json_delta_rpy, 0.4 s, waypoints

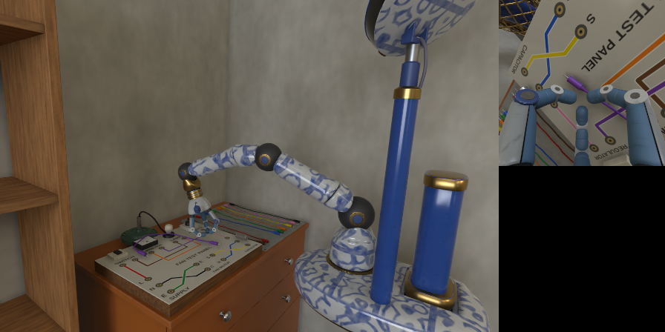R 555 156 975, -36 -8 -93, 91 20 -37, 17, tips 0 -17 132, 15 8 133, -14 8 133. Base. Camera -158 940 1439, 55 -81 -18, -82 -57 4

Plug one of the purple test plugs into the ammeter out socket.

{"arm": {"position": {"x": -17.7, "y": -2.5, "z": -28.0}, "rotation": {"roll": -1.4, "pitch": 6.0, "yaw": -0.6}, "grip": 0.11, "index": {"index_x": -0.3, "index_y": -0.1, "index_z": -0.2}, "middle": {"middle_x": 0.1, "middle_y": -0.5, "middle_z": -0.1}}, "base": {"forward": 0.1, "left": 0.2, "turn_left": 0.0}}
